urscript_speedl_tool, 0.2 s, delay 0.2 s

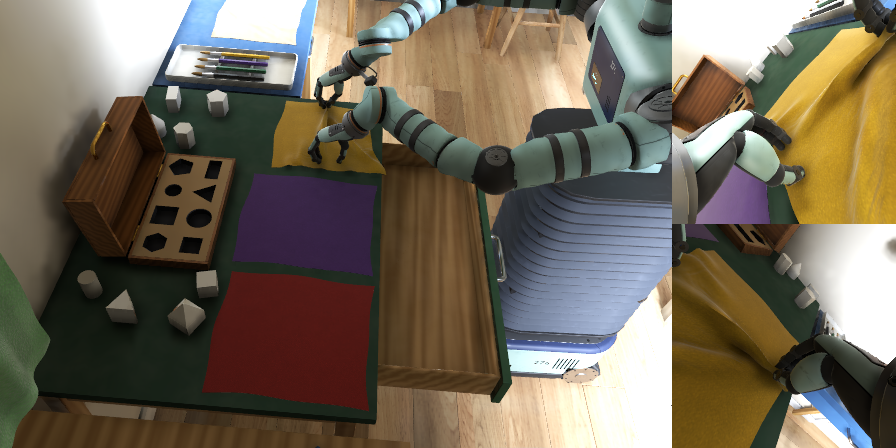R 27 898 1163, 0 100 0, -100 0 8, 0, tips 15 42 101, 18 53 105, 5 49 104. L 28 906 972, -2 100 0, 100 2 -8, 33, tips 12 -16 104, 18 -61 106, 3 -62 105. Base. Camera 1728, 4 76 65, 100 -5 0

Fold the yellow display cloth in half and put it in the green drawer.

speedl(in_tool([0.000, 0.000, 0.000, 0.00, 0.00, 0.00]), a=5) # right
rq_move(255) # right
set_thumb([0.000, 0.000, 0.000]) # right
set_index([0.000, 0.000, 0.000]) # right
set_middle([0.000, 0.000, 0.000]) # right
speedl(in_tool([0.000, 0.000, 0.000, 0.00, 0.00, 0.00]), a=5) # left
rq_move(212) # left
set_thumb([0.004, -0.006, 0.000]) # left
set_index([0.000, 0.016, -0.002]) # left
set_middle([0.000, 0.013, 0.000]) # left
set_base([0.000, 0.000, 0.00])
